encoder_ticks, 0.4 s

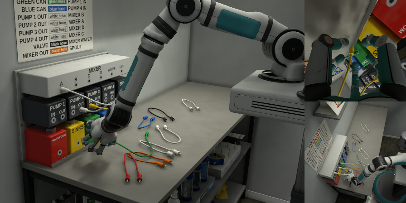R joints -32 65 92 81 -42 -15, 682 195 91, 67 -35 -65, 43 -53 73, 56, tips 0 -36 147, 34 -11 147, 21 29 147, -21 29 147, -34 -11 147. Torso joints 878. Base. Camera -115 1213 641, 46 -84 -29, -87 -49 3
1684,2783,3096,2973,1576,1878,56,0,-36,147,34,-11,147,21,29,147,-21,29,147,-34,-11,147,878,0,0,2048

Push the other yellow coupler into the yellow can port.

1706,2815,3046,3020,1586,1798,56,0,-36,147,34,-12,147,21,30,147,-21,29,147,-34,-11,147,878,0,0,2048
